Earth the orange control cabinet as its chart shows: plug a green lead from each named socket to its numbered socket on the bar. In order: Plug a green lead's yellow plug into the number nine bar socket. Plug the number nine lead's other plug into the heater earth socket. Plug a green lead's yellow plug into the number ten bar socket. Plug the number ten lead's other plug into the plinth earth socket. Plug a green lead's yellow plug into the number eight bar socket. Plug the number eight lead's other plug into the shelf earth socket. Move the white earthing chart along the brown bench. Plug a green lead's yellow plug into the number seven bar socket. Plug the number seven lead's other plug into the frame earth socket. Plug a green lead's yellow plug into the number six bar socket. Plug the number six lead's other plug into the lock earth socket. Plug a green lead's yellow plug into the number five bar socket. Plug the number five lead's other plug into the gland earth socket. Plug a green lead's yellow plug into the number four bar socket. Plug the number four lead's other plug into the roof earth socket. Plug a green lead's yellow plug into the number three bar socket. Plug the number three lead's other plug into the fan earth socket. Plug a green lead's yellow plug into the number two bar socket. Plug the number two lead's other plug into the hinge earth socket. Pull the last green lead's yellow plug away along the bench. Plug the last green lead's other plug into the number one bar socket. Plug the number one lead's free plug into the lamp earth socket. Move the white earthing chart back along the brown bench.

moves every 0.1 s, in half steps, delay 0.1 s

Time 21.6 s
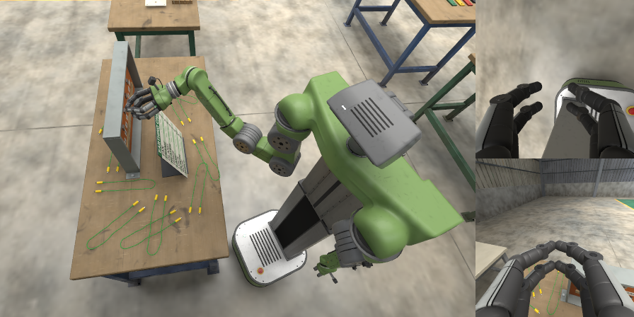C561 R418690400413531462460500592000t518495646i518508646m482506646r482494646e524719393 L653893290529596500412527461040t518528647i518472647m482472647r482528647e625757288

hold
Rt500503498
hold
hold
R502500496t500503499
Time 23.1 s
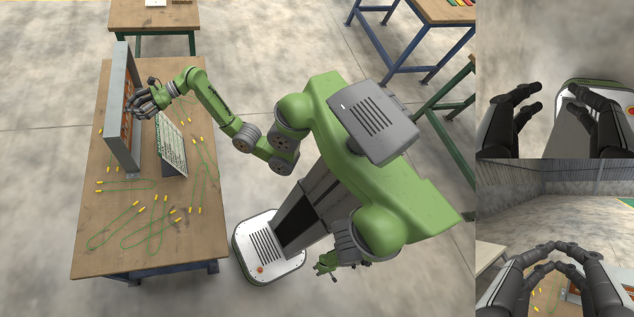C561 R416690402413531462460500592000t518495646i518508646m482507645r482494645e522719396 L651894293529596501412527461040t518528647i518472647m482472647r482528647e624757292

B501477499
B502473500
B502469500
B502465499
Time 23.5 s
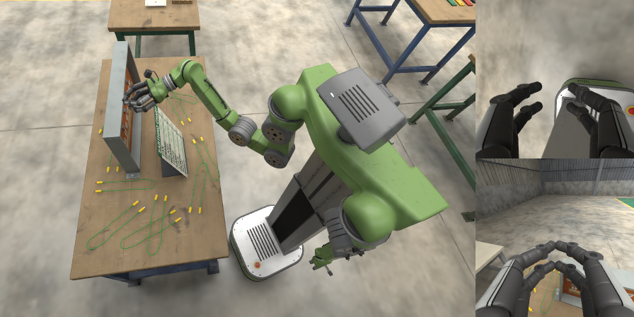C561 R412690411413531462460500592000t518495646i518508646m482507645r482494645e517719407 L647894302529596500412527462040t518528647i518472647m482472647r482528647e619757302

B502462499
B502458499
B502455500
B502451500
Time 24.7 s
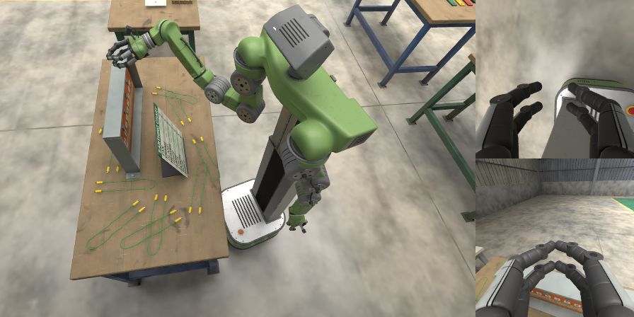C561 R383690471413531463461500592000t518495646i518508646m482507645r482494645e488719468 L618893360529596500412527462040t518528647i518472647m482472647r482528647e589757362

Ri500496498 B504434499
B504433498
Rt500503499 B503432498
B503432499
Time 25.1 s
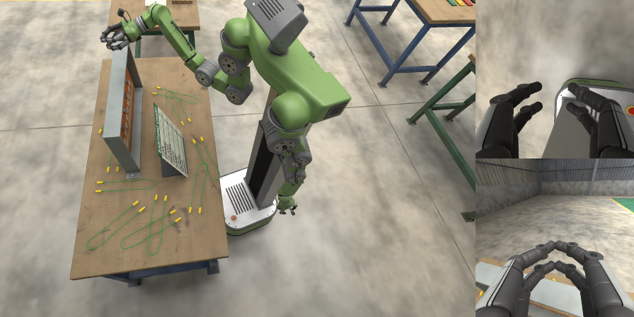C561 R371690498412531463461500592000t518495646i518508646m482507645r482494645e476719494 L605893385529596500411527463040t518528647i518472647m482472647r482528647e576757388

B503432499
B504433499
B504434499
B504435499
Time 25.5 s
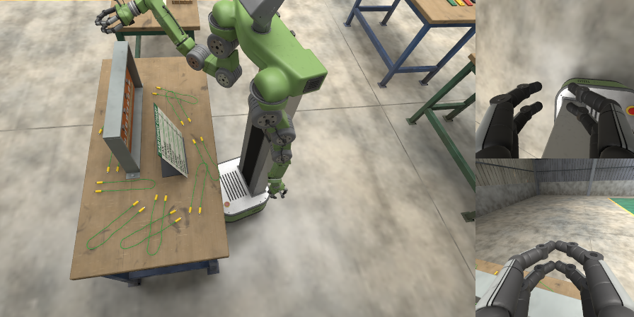C561 R359690525412531463461500592000t518495646i518508646m482507645r482494645e464719520 L592893412529596500411527463040t518528647i518472647m482472647r482528647e563757414

B503436499
B503437499
B503439499
B503441499
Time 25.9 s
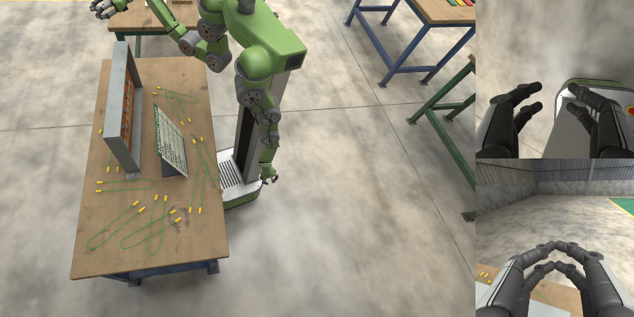C561 R347690550412531464462500592000t518495646i518508646m482507645r482494645e452719544 L580893436530596500411527463040t518528647i518472647m482472647r482528647e552757438

B503444499
Ri500497499 B503446499
B503449499
B503452499
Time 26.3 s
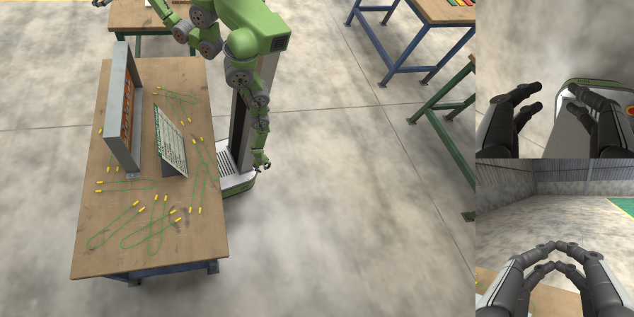C561 R337690572412531464462500592000t518495646i518508646m482507645r482494645e443719566 L570893457529596499411527463040t518528647i518472647m482472647r482528647e542757459

Rt500502498 B502455499
B502458499
B502461500
Rt500502499 B502465500
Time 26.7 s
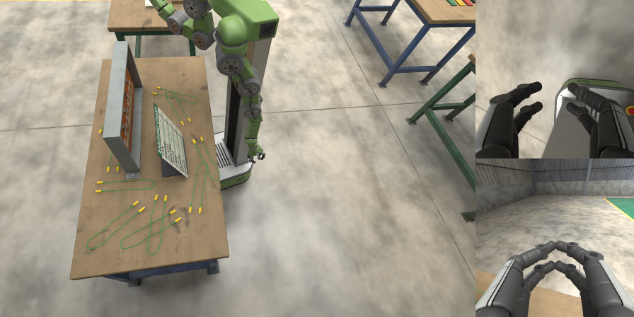C561 R329690590412531464462500593000t518495646i518508646m482507645r482494645e435719582 L562893474530596499411527464040t518528647i518472647m482472647r482528647e534757475

B502469500
B502473499
B501477499
B501482500
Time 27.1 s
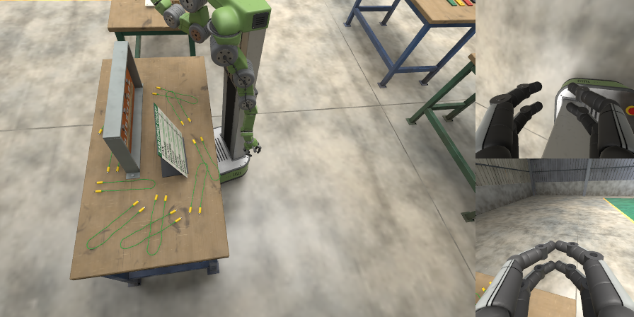C561 R324690602412531464462500593000t518495646i518508646m482507645r482494645e430719593 L556893486530596499411527464040t518528647i518472647m482472647r482528647e529757486

Rm500496499 B501486500
B500490500
Rt500503499 B500494500
Ri500496499
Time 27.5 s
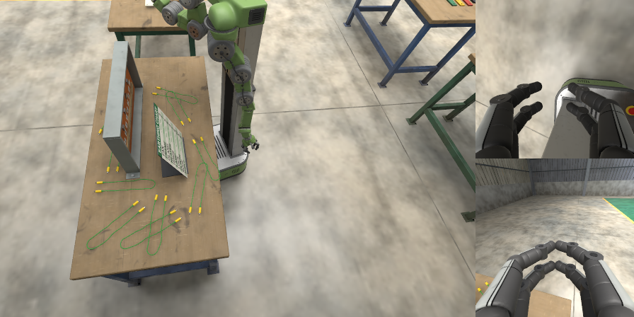C561 R322690607412531464462500593000t518495646i518508646m482506646r482493646e428719597 L554893491530596499411527464040t518528647i518472647m482472647r482528647e527757490

Rr500504499
hold
hold
hold
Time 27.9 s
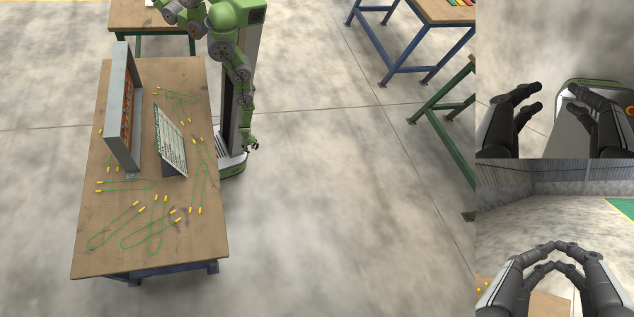C561 R322690606412531464462500593000t518495646i518508646m482506646r482493646e428719597 L554893491529596500411527464040t518528647i518472647m482472647r482528647e527757490

hold
R500502500 L500502500
R501514498e500514500 L500514500e500514500
R501530498e500532500 L501532498e500532500
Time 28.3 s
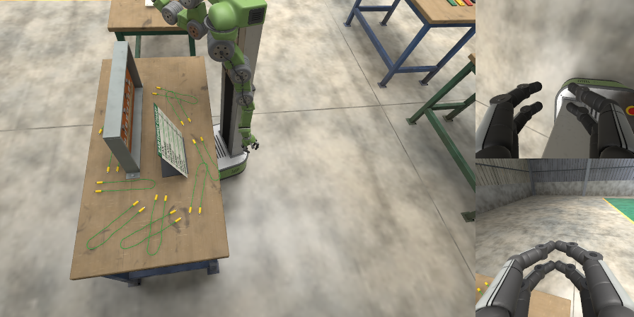C561 R322691607412531464462500593000t518495646i518508646m482506646r482493646e428720597 L554894491529596499411527464040t518528647i518472647m482472647r482528647e526758490

R501544498e500544500 L503546499e494546500
R501550498e503548499 L500552500e483556500
R501552498e503548499 L500552500e483556500
R500546500e500546500 L500548500e500548500
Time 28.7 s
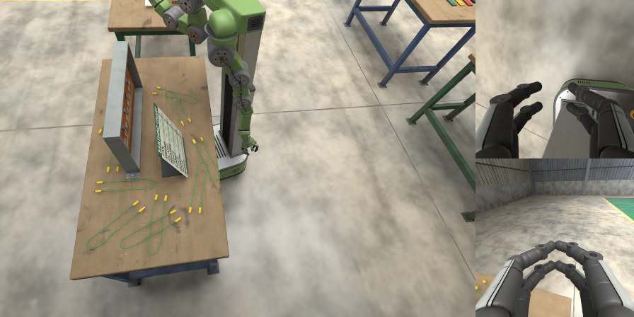C561 R322701607412531464462500593000t518495646i518508646m482506646r482493646e429730597 L554904491529596500411527464040t518528647i518472647m482472647r482528647e523769490

R500532500e495540502 L503534499e527530502
R501514498 L503516499e525512502
Le510502502
R503498499i500497498
